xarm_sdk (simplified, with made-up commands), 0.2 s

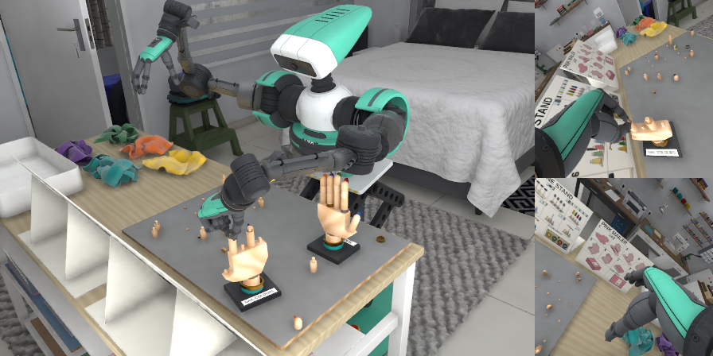R 459 -303 1193, 0 -1 -100, 100 0 0, 96, tips 15 -12 123, 21 106 124, 4 106 125, -13 107 122, -28 104 102. L 639 211 989, -16 -7 -99, -11 99 -6, 0, tips 15 -40 123, 16 -56 125, 7 -45 63, -10 -43 56, -22 -42 51. Base. Camera 1127 875 1512, -60 -67 -44, -72 69 -6
right.set_servo_cartesian([458.8, -302.6, 1192.7, 179.9, 0.4, 89.9])
right.set_gripper_position(850)
right.move_thumb(14.9, -12.0, 123.1)
right.move_index(21.1, 105.6, 124.2)
right.move_middle(3.9, 106.3, 125.3)
right.move_ring(-12.5, 106.7, 121.6)
right.move_little(-28.2, 104.4, 102.2)
left.set_servo_cartesian([639.4, 211.3, 988.9, -176.8, -9.3, -174.1])
left.set_gripper_position(0)
left.move_thumb(15.0, -40.0, 123.1)
left.move_index(16.1, -56.1, 124.9)
left.move_middle(6.8, -44.5, 62.8)
left.move_ring(-10.3, -43.1, 56.0)
left.move_little(-21.9, -41.6, 50.9)
base.move(0.0, 0.0, 0.0)

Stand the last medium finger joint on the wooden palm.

right.set_servo_cartesian([461.4, -301.7, 1192.4, 180.0, 0.4, 89.9])
left.set_servo_cartesian([641.8, 213.5, 986.9, -177.3, -9.8, -174.0])
left.move_thumb(16.9, -55.8, 116.9)
left.move_index(19.0, -39.1, 118.0)
left.move_ring(-10.7, -42.7, 55.5)
left.move_little(-21.1, -40.7, 51.7)
base.move(-0.1, 0.0, 0.0)
